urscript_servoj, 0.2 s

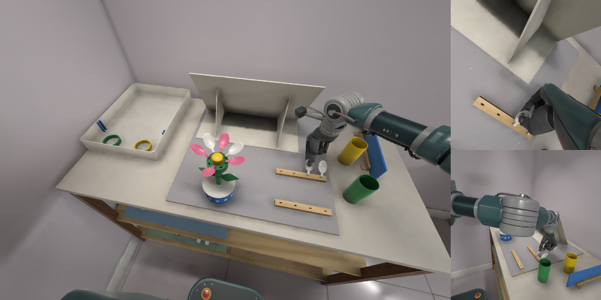R joints 88 44 -102 82 -92 75 -142, 553 -197 50, -57 0 -82, 82 1 -57, 0, tips 15 37 124, 17 53 125, 6 43 68, -10 40 60, -21 40 54. Torso joints 661. Base. Camera 128 12 576, 62 13 -78, 21 -98 0
servoj([1.5298, 0.7683, -1.7739, 1.4358, -1.5973, 1.3007, -2.4704])
rq_move(255)
set_thumb([0.015, 0.037, 0.124])
set_index([0.017, 0.053, 0.125])
set_middle([0.006, 0.043, 0.068])
set_ring([-0.010, 0.040, 0.060])
set_little([-0.021, 0.040, 0.054])
set_torso([0.661])
set_base([0.000, 0.000, 0.0000])

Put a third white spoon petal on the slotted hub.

servoj([1.5354, 0.7699, -1.7749, 1.4439, -1.6064, 1.3006, -2.4619])
set_thumb([0.016, 0.047, 0.121])
set_index([0.018, 0.043, 0.121])
set_middle([0.006, 0.043, 0.066])
set_ring([-0.010, 0.041, 0.058])
set_little([-0.021, 0.040, 0.053])
set_base([0.000, 0.000, 0.0002])
